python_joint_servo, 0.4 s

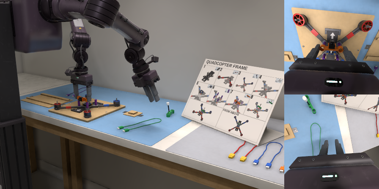R joints 94 104 -119 126 -56 -35 -76, 339 -454 131, 29 -25 -92, -4 -97 25, 22. L joints 95 -9 -126 110 -54 -8 -147, 265 -42 71, 1 0 -100, -14 99 0, 78. Torso joints 871. Base. Camera -601 -1292 494, 69 67 -26, 69 -72 -1
right.servo_j([1.643, 1.814, -2.079, 2.203, -0.982, -0.604, -1.327])
right.gripper.move(0.022)
left.servo_j([1.662, -0.149, -2.191, 1.924, -0.949, -0.132, -2.570])
left.gripper.move(0.078)
torso.move(0.871)
base.move(0.000, 0.000, 0.000)

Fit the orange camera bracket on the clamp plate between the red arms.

left.servo_j([1.631, -0.160, -2.223, 1.897, -0.926, -0.155, -2.587])
left.gripper.move(0.068)
